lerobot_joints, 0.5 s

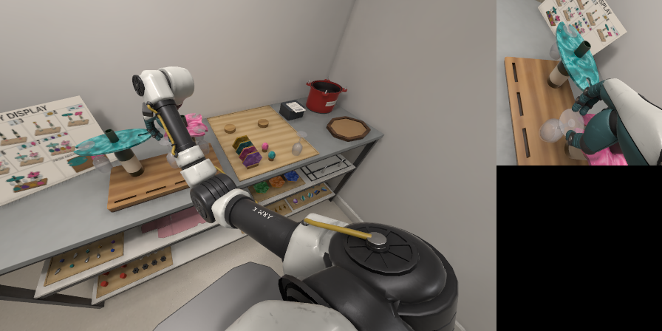R joints 59 -11 79 11 -102 -24, 641 -89 236, 0 0 -100, 81 59 0, 32, tips 15 22 124, 24 68 125, 6 70 126, -10 43 56, -22 42 51. Torso joints 323. Base. Head -35 45. Camera 85 -48 622, 54 -40 -74, -57 -82 3
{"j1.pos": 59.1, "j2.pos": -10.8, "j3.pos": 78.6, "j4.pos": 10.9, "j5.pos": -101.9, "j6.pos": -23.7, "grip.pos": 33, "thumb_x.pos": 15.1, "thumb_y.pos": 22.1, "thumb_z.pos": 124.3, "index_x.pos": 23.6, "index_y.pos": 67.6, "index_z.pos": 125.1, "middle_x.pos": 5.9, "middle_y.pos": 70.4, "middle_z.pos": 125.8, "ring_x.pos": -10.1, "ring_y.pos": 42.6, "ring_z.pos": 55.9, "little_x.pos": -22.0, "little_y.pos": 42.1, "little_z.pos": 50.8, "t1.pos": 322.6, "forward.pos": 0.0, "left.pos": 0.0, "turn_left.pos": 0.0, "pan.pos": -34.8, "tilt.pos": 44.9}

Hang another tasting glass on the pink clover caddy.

{"j1.pos": 61.8, "j2.pos": -9.3, "j3.pos": 72.2, "j4.pos": 14.7, "j5.pos": -98.9, "j6.pos": -26.8, "grip.pos": 18, "thumb_x.pos": 15.9, "thumb_y.pos": 33.3, "thumb_z.pos": 122.2, "index_x.pos": 23.0, "index_y.pos": 65.2, "index_z.pos": 124.5, "middle_x.pos": 5.9, "middle_y.pos": 64.8, "middle_z.pos": 123.9, "ring_x.pos": -10.2, "ring_y.pos": 42.8, "ring_z.pos": 55.8, "little_x.pos": -21.6, "little_y.pos": 42.1, "little_z.pos": 50.7, "t1.pos": 322.6, "forward.pos": 0.1, "left.pos": 0.0, "turn_left.pos": 0.0, "pan.pos": -34.8, "tilt.pos": 44.9}
